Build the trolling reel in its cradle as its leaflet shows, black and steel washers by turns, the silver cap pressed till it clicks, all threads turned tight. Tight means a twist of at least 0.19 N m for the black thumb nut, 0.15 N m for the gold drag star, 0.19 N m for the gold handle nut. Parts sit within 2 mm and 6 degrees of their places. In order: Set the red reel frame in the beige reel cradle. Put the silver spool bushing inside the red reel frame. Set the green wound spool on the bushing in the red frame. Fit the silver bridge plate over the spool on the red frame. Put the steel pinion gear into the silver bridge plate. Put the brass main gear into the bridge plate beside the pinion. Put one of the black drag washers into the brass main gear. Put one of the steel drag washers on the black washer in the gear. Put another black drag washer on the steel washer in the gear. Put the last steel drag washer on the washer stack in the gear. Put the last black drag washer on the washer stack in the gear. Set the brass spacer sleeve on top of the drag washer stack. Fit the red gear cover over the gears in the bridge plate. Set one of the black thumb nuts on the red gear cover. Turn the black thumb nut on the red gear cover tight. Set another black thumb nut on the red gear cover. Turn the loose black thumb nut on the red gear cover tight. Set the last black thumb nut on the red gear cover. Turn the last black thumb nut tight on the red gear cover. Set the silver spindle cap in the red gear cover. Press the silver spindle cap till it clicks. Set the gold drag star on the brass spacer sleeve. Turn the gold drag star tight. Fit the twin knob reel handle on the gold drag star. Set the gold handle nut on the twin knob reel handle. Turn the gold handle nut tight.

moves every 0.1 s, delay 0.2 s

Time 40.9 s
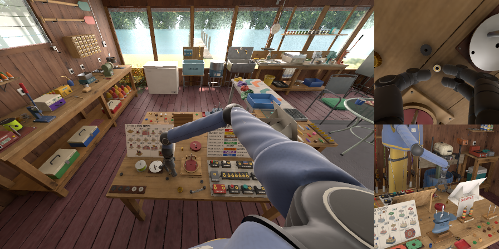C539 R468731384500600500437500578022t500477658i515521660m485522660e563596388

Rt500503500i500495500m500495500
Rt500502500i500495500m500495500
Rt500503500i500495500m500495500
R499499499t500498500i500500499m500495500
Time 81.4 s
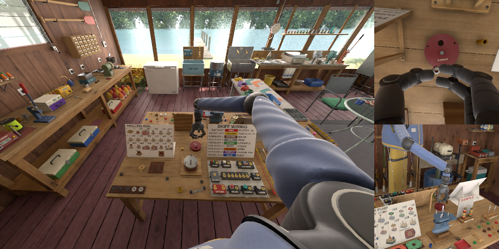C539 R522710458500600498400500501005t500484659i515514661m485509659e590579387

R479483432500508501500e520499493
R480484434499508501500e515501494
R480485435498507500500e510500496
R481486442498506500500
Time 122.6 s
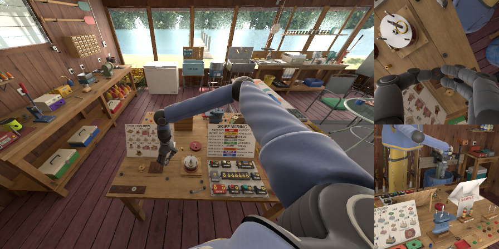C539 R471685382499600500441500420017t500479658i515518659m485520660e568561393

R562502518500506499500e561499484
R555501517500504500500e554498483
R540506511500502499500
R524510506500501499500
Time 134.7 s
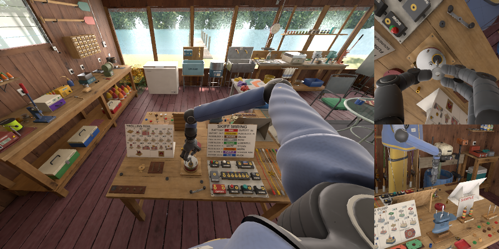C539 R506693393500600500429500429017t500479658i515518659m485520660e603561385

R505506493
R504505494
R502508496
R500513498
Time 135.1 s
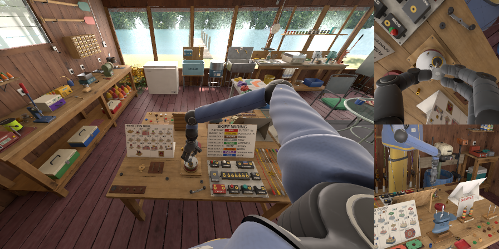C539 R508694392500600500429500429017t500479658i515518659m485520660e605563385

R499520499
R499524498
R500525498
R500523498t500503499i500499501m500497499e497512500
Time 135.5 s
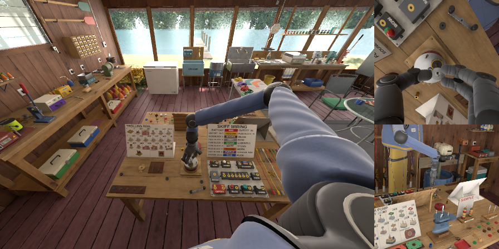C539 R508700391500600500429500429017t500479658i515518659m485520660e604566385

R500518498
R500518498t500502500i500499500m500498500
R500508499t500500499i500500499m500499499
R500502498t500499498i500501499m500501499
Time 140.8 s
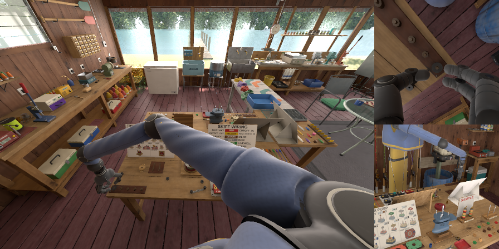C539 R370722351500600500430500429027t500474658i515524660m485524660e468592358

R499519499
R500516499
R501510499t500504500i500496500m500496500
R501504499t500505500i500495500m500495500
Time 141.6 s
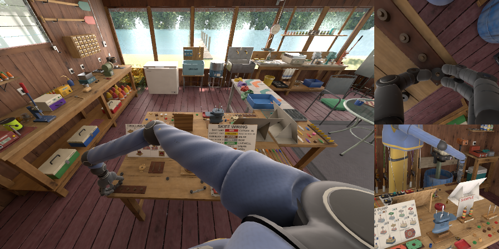C539 R370732352500600500430500429019t500478658i515519660m485520660e467598354

Rt500502499i500499499m500496498
hold
Rm500497499
R501499499
R501493499
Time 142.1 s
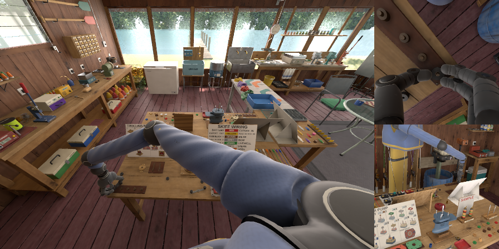C539 R370732352500600500430500429018t500479658i515518659m485519659e467598354

R501483499
R506466501
R514453504e517470524
R532446509e534464536
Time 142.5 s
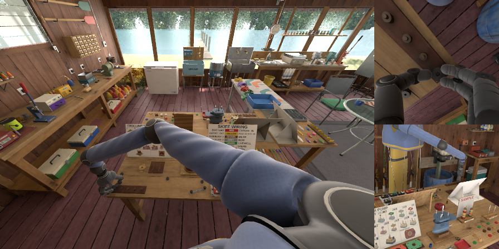C539 R371728352500600500430500429017t500479658i515518659m485519660e468597356

R548444513e548464542
R561444518e560465544
R565445519e563465540
R566450519e563468534
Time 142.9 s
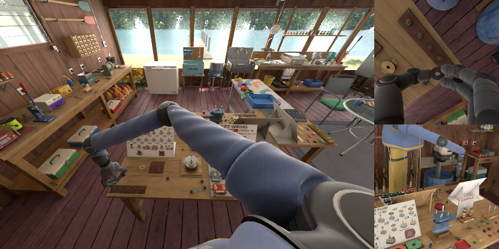C539 R385706356499600501430500429017t500479658i515518659m485519660e482582370

R565458518e561468528
R565474518e558464523
R566489518e555473518
R566497518e559486515
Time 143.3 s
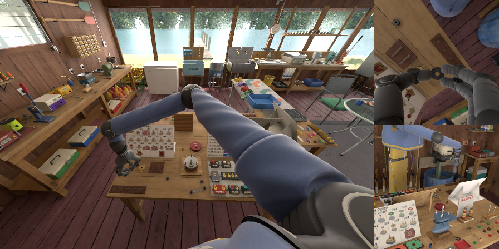C539 R411688364499600501430500429017t500479658i515518659m485519660e508568385

R565498518e563493512
R566501518499499499500e563495509
R565497519
R565500517
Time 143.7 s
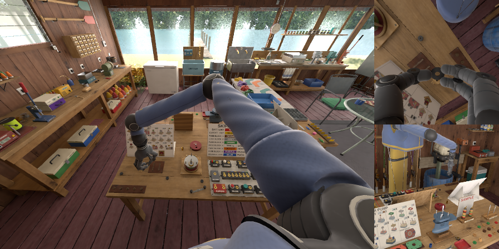C539 R439685372499600500430500429017t500479658i515518659m485519660e533559392

R564500516
R564499517t500503499i500498499m500498500
R565499517e562492494
R564499517e561491491
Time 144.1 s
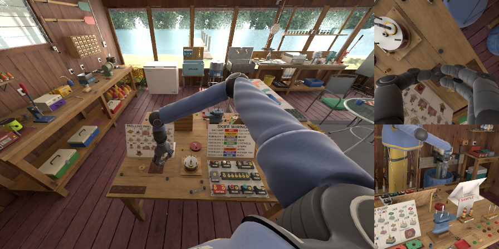C539 R465686380499600500431499428017t500479658i515518659m485519660e560558394

R563498517e563498487
R561499517e562506484
R556502515
R540507511
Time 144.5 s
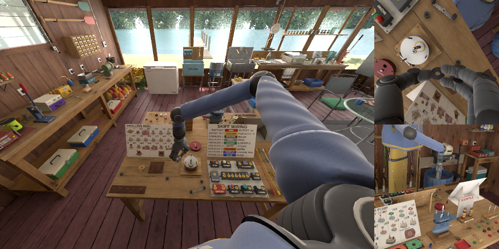C539 R492686388499600500431499428017t500479658i515518659m485519660e586555391

R523510506
R508509502
R501506500
R499505498
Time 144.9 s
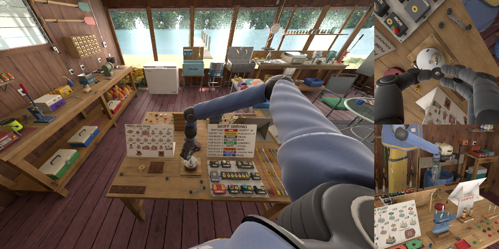C539 R506690393499600499430499428017t500479658i515518659m485519660e602558386

R500504498
R500502498
R500501498
R499500498
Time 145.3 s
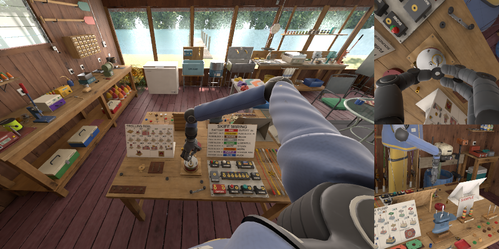C539 R507692393500600499430499428017t500479658i515518659m485519660e603559385

hold
hold
hold
hold
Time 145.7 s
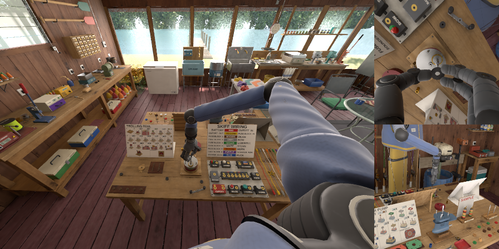C539 R507693393500600499430499428017t500479658i515518659m485519660e603560385

hold
hold
R499498498
R498498498
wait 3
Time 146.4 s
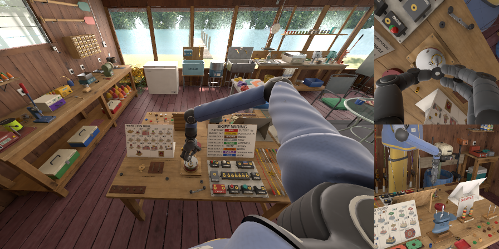C539 R506692393500600499431499428017t500479658i515518659m485519660e603560385

R502502497
R504505495
R505506494
R504505495
R502508496
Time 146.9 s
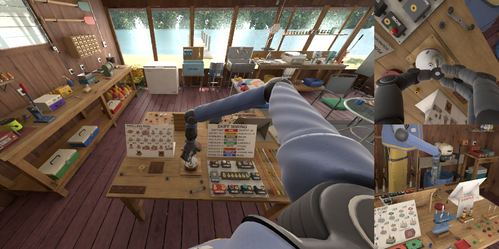C539 R507694392500600499430499428017t500479658i515518659m485519660e603560385

R500513498e496506501
R499520498
R499524499
R500525498
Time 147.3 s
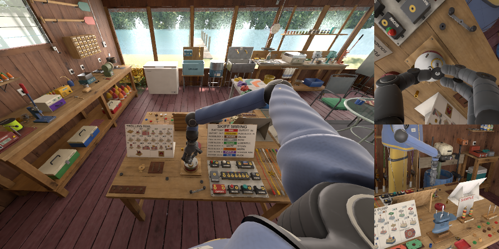C539 R508698391500600499431499428017t500479658i515518659m485519660e603562385

R501527498i500498500m500496500
R501525498
R500514500501500500500i500499500m500498499
R499506498t500498501i500501501m500501500
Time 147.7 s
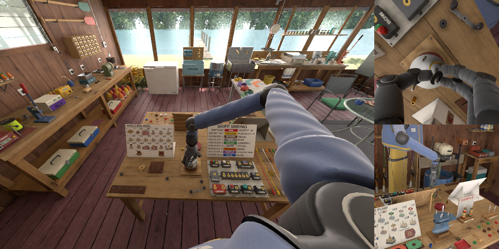C539 R508708391500600499431499428014t500481657i515517659m485517660e601568386

Rt500495501i500505501m500506500
Rt500493501i500508501m500509501
hold
hold
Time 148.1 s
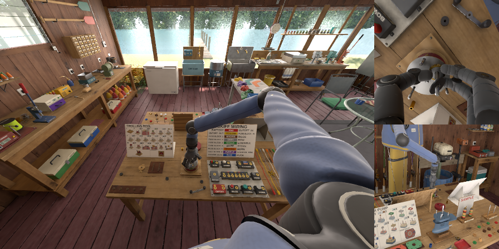C539 R508713391500600500431500428016t500480658i515518659m485517659e600571385

hold
Rt500497500i500503500m500503500
R499498499t500489501i500511501m500511501
R499497499t500486507i500514507m500514507
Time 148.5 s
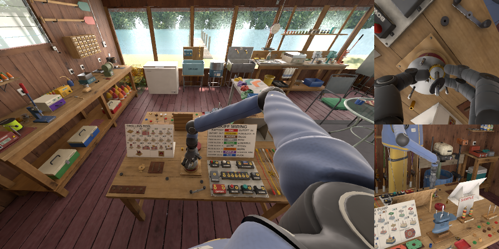C539 R508712391500600500431500428028t500474658i515525660m485525660e601571385

Rt500489508
R499497499i500506505m500506505
R499497499t500498502
hold
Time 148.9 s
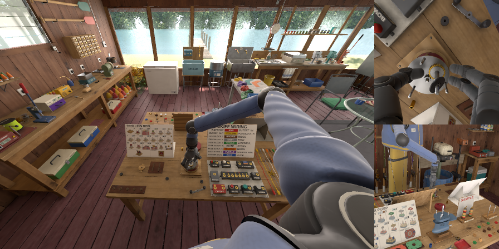C539 R508712391500600500431500428056t500460665i515538666m485538667e601571385

R500497498
R500497498
R499497499
R499497499
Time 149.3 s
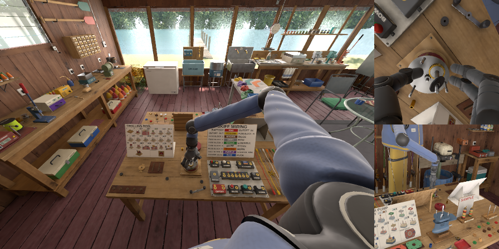C539 R508711391500600500431500428058t500459666i515540667m485540668e601570385

R499496499
R499491498
R499485498e502491500
R500479499e502487500
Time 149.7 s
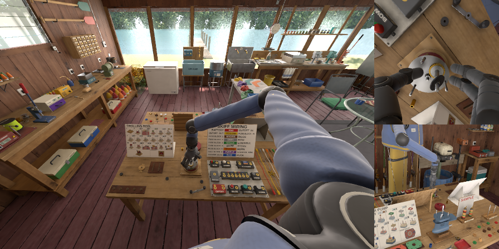C539 R508711391500600500431500428058t500459666i515540667m485540668e601570385

R500477499
R500477499
R499479499
R499483499
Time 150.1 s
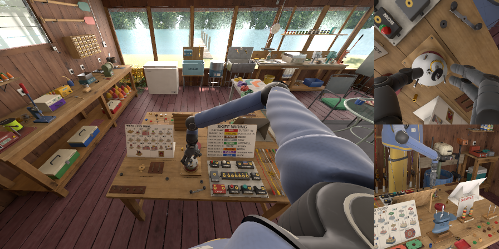C539 R508703391500600500431500428058t500459666i515540667m485540668e602565385

R499488499
R499493498
hold
hold
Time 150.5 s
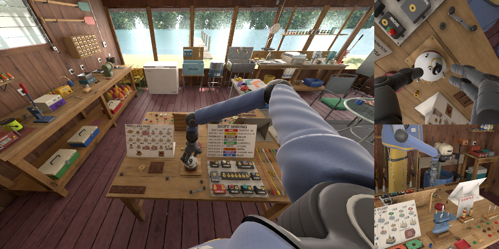C539 R508697391500600500431500428058t500459666i515540667m485540668e604562385

hold
Rt500507494i500492493m500492493
Rt500513493i500488493m500488493
Rt500511494i500489494m500489494
Ri500492498m500492498
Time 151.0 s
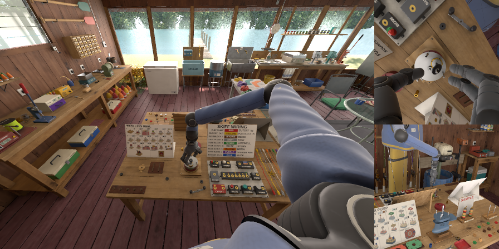C539 R508697391500600500431500428049t500464663i515535664m485535664e604562385

Ri500488499m500488499
Rt500501500i500495500m500495500
Rt500503500i500495500m500495500
Rt500506500i500497500m500497500
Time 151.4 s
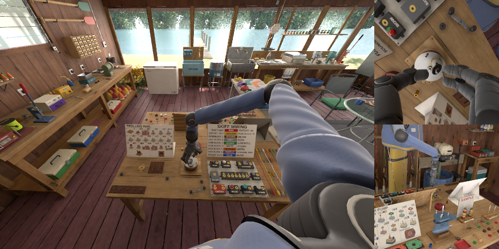C539 R508697391500600500431500428027t500472658i515522660m485522660e604562385

Rt500505500
Rt500504500
Rt500504500
Rt500502499i500497499m500497499
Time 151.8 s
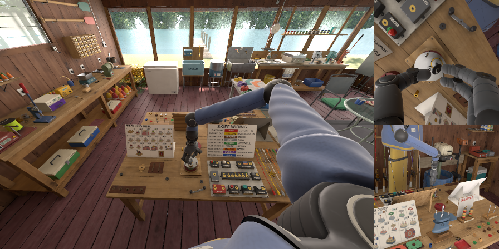C539 R508697391500600500431500428019t500477659i515518660m485518660e604562385

Rt500502500i500499500m500499500
Rt500503499i500497499m500497499
Rt500501500i500501500m500501500
R500498499
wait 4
